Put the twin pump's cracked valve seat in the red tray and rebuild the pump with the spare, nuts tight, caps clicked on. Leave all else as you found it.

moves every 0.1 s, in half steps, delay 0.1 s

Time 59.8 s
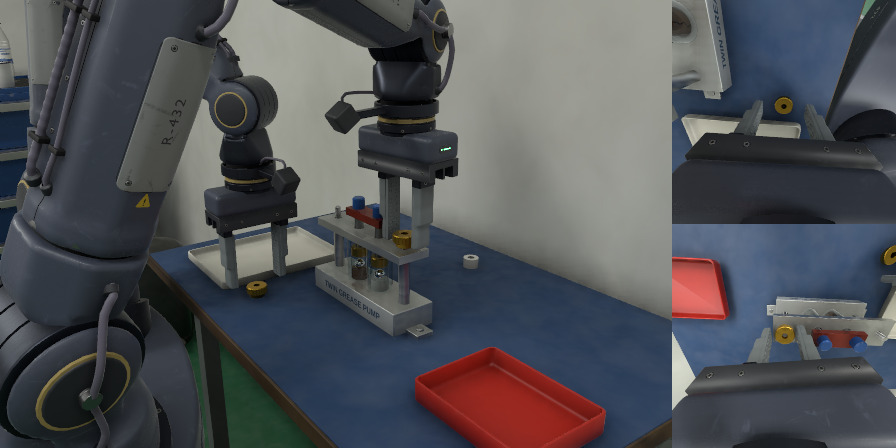C520 R516566418500600500437500577036e477484355 L469587442500600500416500446060e413476460

R497500500500594500500
R497498500500614500500
R497498500500620500500
R498498501500620500500e480492517
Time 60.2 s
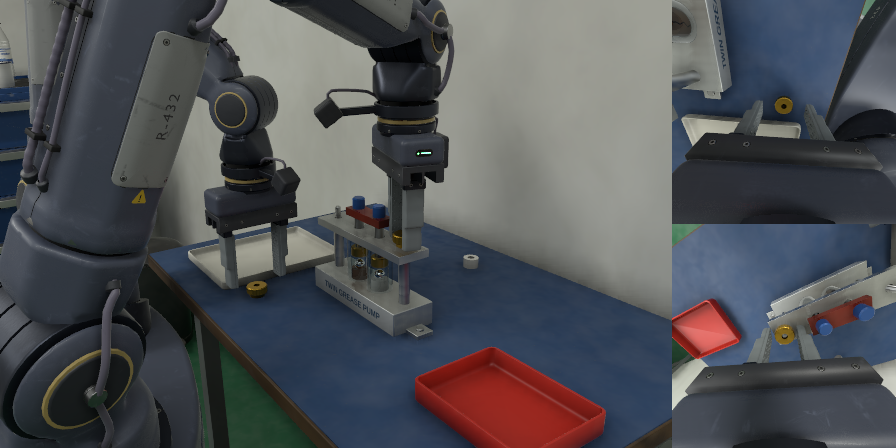C520 R516566418500600500500500600036e474482357 L469587442500600500416499446060e413476460

R497498500500620500500
R497498500499622498500
R499500498499618498500
R500500500500620500500
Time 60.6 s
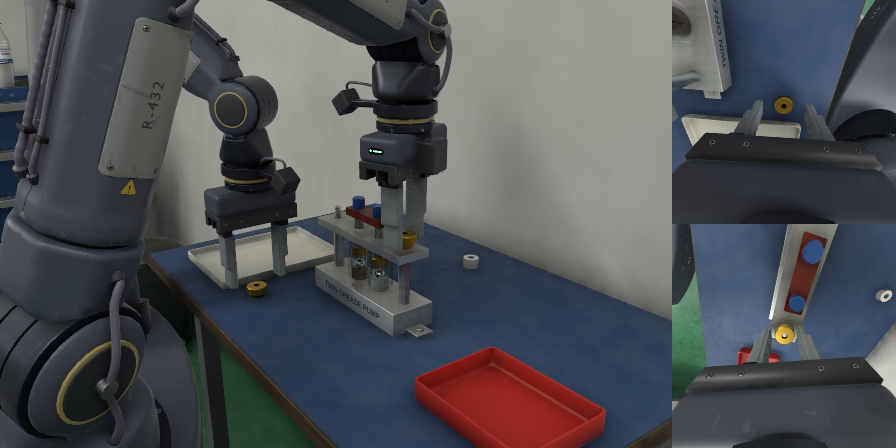C520 R516566418500600500578500562036e470481360 L469587442500600500416499446060e413476460

R499500498500620500500
R497498500500622500500
R497498500500618500500e479494522
R497498500500618500500
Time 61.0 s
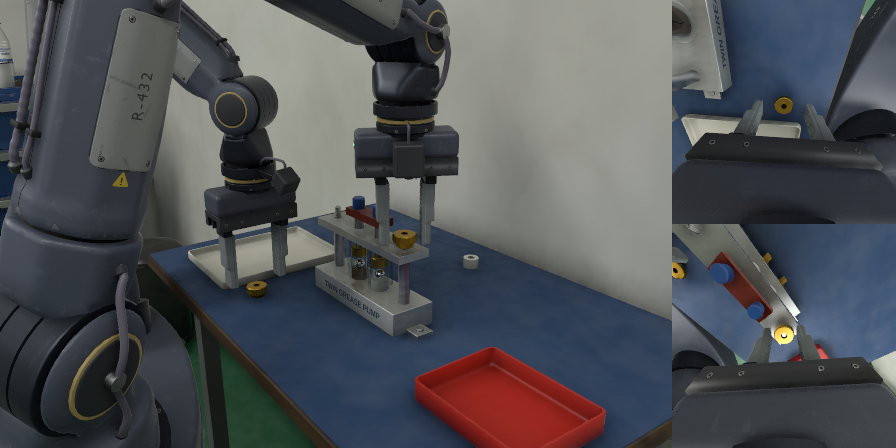C520 R516566418500600500597500477036e467480364 L469587442500600500416499446060e413476460

R497498500500618500500
R499500498500620500500
R500500500500620500500
R500500500500620500500
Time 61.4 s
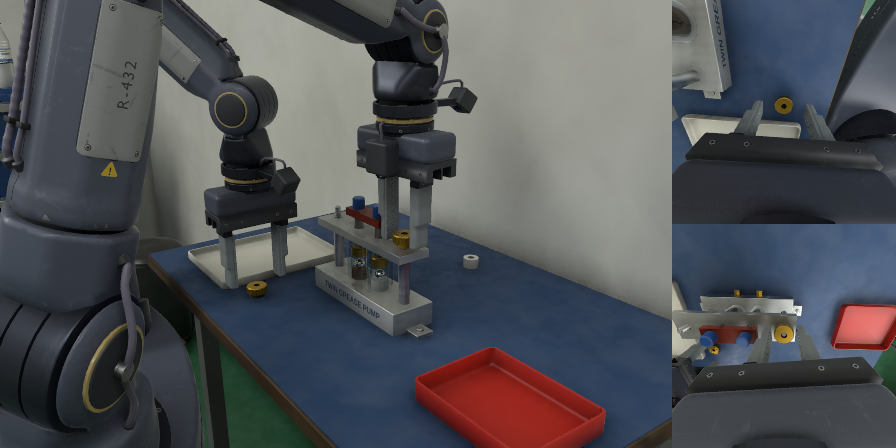C520 R516566418500600500543500410036e463479368 L469587442500600500416499446060e413476460

R497498500500618500500e474500529
R497498500500618500500
R497498500500622500500
R499500498500620500500
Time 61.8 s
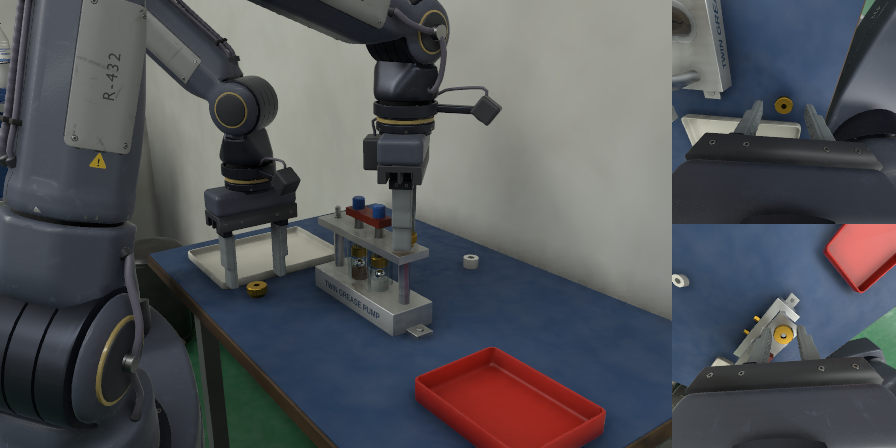C520 R516566418500600500457500410036e458479374 L469587442500600500416499446060e413476460

R499500498499620498500
R499500498499620498500
R497498500500618500500e470510544
R497498500502618499500
